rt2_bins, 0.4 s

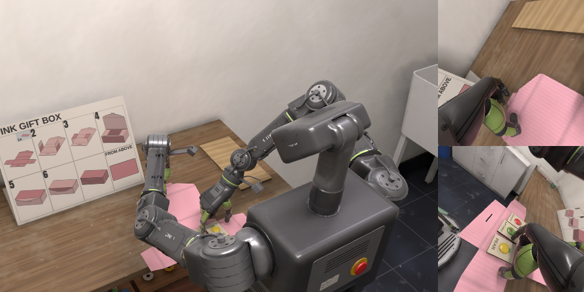R 422 -13 25, -3 -2 -100, 2 100 -2, 46, tips 15 5 125, 15 89 125, 6 44 74, -10 40 66, -22 39 60. L 618 59 41, -25 13 -96, -86 43 28, 25, tips 16 -18 106, 16 -74 108, 6 -43 74, -10 -40 66, -21 -39 59. Base. Camera -503 637 1166, 66 -46 -60, -54 -84 5

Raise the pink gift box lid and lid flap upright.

0 128 128 128 128 128 128 134 128 128 128 128 128 128 128 128 128 128 128 128 128 128 128 129 128 115 129 131 128 187 128 128 128 128 128 128 128 128 128 128 128 128 128 128 128 128 128 128
